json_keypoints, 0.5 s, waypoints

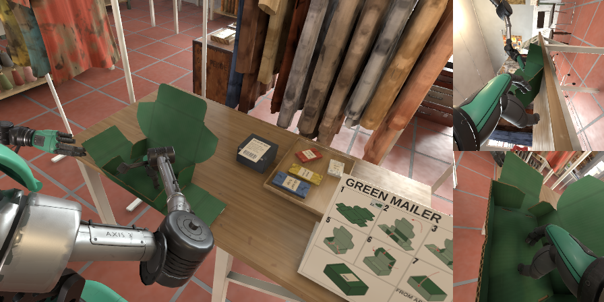R 468 -49 17, 1 0 -100, 56 83 1, 51, tips 15 13 124, 23 79 125, 6 78 125, -10 41 64, -21 40 58. L 409 242 47, 75 -36 -56, 16 91 -38, 57, tips 15 -11 124, 23 -82 125, 7 -84 126, -10 -40 66, -22 -39 59. Base. Camera 26 -529 714, 68 32 -66, 49 -87 7
{"right": {"points": [466.7, -49.4, 136.9, 448.0, -78.4, 16.7, 487.9, -19.8, 17.2], "thumb": [15.1, 12.6, 123.7], "index": [22.6, 78.7, 125.1], "middle": [6.0, 78.3, 125.0], "ring": [-9.6, 40.6, 64.0], "little": [-21.3, 39.6, 57.8]}, "left": {"points": [319.5, 285.3, 113.5, 415.5, 277.0, 32.1, 403.1, 206.5, 61.5], "thumb": [15.1, -10.8, 124.2], "index": [23.5, -82.5, 125.3], "middle": [6.7, -83.9, 125.5], "ring": [-9.9, -40.3, 66.0], "little": [-21.7, -39.5, 59.1]}, "base": [0.0, 0.0, 0.000]}

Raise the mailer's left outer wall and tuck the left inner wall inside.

{"right": {"points": [464.8, -49.6, 123.0, 448.6, -74.1, 3.4, 479.8, -27.7, 2.7], "thumb": [15.0, 19.1, 123.7], "index": [23.7, 79.7, 124.9], "middle": [5.9, 77.4, 124.9], "ring": [-9.8, 40.8, 63.7], "little": [-21.4, 39.5, 56.2]}, "left": {"points": [351.9, 285.4, 132.7, 434.9, 233.2, 53.6, 409.6, 178.2, 100.3], "thumb": [15.1, -10.9, 124.2], "index": [24.0, -83.2, 125.4], "middle": [4.5, -83.0, 125.5], "ring": [-9.9, -40.3, 65.6], "little": [-22.0, -39.5, 58.8]}, "base": [0.1, -0.3, 0.000]}
